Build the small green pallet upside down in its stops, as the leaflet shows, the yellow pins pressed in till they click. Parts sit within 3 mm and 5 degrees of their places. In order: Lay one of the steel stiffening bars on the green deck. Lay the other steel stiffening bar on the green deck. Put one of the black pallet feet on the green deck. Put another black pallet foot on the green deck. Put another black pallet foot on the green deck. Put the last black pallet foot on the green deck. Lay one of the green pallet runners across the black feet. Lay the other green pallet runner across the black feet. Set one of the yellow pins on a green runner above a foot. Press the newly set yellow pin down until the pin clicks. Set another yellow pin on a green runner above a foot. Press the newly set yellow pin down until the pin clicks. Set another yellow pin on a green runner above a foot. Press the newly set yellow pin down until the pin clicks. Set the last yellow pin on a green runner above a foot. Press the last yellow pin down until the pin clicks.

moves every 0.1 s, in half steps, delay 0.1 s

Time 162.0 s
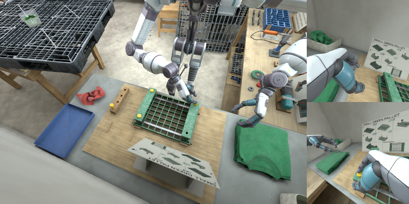C558 R560706379573568492487502401021t521530653i522587655m509555593e452693497 L610686336430571494490499600060t521482653i530402655m506401655e721592429

R496504467i498501500
R498516479i500499499
R499520492i500498499
R500518500
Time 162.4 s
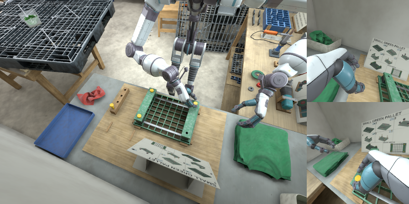C558 R559708374573568493488503401021t521530653i522587655m509555593e453693493 L610686335430571494490499600060t521482653i530402655m506401655e721592429

R501512502
R500506500
hold
hold
Rt500501500
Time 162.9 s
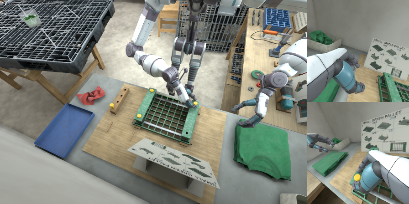C558 R559709374573568492487502401020t521530653i522586654m509555593e453693494 L610686336430571494490499600060t521482653i530402655m506401655e721592429

Rt500504500i500497500
hold
Rt500504500
Rt500499500i501496500
hold
Ri500497500
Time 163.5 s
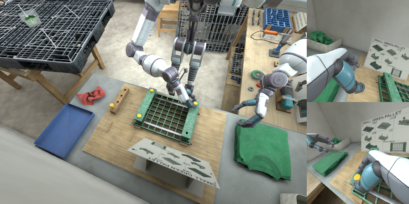C558 R559709374573568492487502401017t522532653i523583654m509555593e453693494 L610686336430571494490499600060t521482653i530402655m506401655e721592429

Ri500497500
Rt500504500i499499500
Rt500509499i500494499m500499497
Rt501512497i501490497m500499496
Rt501512497m500499496
Rt501513497i502490497m500500496
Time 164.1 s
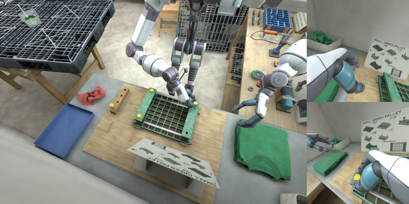C558 R559709374573568492487502401013t522533653i523579654m509554590e453693494 L610686336430571494490499600060t521482653i530402655m506401655e721592429

R500500500m500500496
R500498500i501490498m500500496
R500496500t500512497m500500496
R500494500m500500496
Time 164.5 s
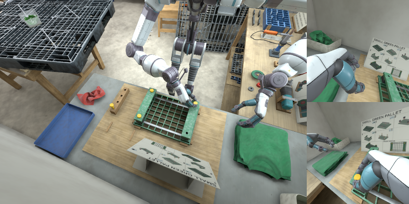C558 R559710374573568493487503401013t522534653i524579654m509554585e453693494 L610686335430571494490499600060t521482653i530402655m506401655e721592429

Rt500511498i501491498m500500496
R500498500t500506498i501494498m500500497
Rt500502500i500498500m500501498
hold
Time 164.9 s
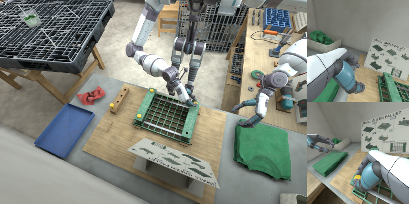C558 R559708374573568493487503401007t522538653i524576654m509555580e453693494 L610686336430571494490499600060t521482653i530402655m506401655e721592429

Rt500502500i500499500m500501500
Rt500501500m500500501
R500502500t500500499i500500499m500499501
Ri500501500m500499500
Rt500499500i500501500
Rt500499500i500501500
Rt500496500i500503500
Rt499491500i498510500m500500504
Rt499491501i498512500m500500507
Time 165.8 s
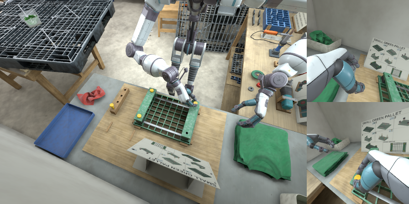C558 R559709374573568493487503401011t522535652i524579654m509554580e453693494 L610686336430571494490499600060t521482653i530402655m506401655e721592429

Rt500495501i499507501m500500508
R500498500t500498501m499500508
R498492501
R491484499
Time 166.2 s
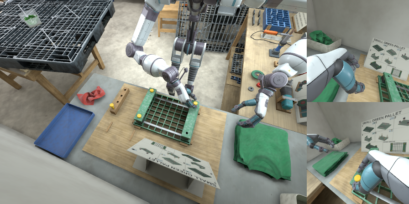C558 R559708374573568493487503401023t521528653i522589655m509554590e453693494 L610686336430571494490499600060t521482653i530402655m506401655e721592429

R475474501500504500500m500501502
R454468503500506500500
R431468504500508500500e451474522
R409468504499508498500
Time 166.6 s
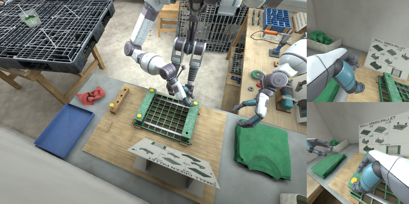C558 R552703374572568490484503401024t521528653i522588655m508554593e450691495 L610686335430571494490499600060t521482653i530402655m506401655e721592429

R396476505499510498500
R391482507500510500500
R391490507500510500500
R390492505500512500500
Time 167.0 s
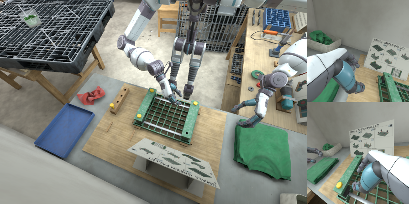C558 R527697375572568484476502403024t521528653i522588655m508554593e433681506 L610686335430571494490499600060t521482653i530402655m506401655e721592429

R390494505500512500500e442448549
R388494506500510500500
R388496506500510500500
R388498506500512500500
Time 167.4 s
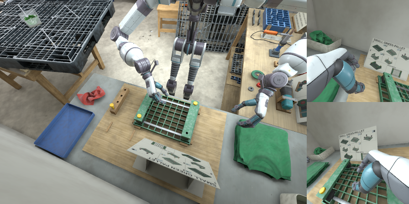C558 R506696376570568479469502405024t521528653i522588655m508554593e424672514 L610686335430571494490499600060t521482653i530402655m506401655e721592429

R389500508500512500500
R389500508500510500500
R390502505500510500500
R390502505500512500500
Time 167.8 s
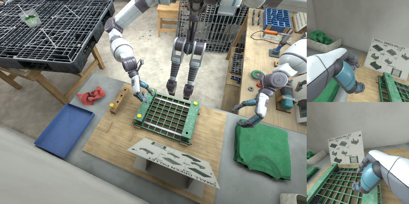C558 R482695378568568473462502408024t521528653i522588655m508554593e415661523 L610686336430571494490499600060t521482653i530402655m506401655e721592429

R388504506500512500500e468444532
R388504506498512501500e470442527
R388506506498512501500
R391506507500512500500
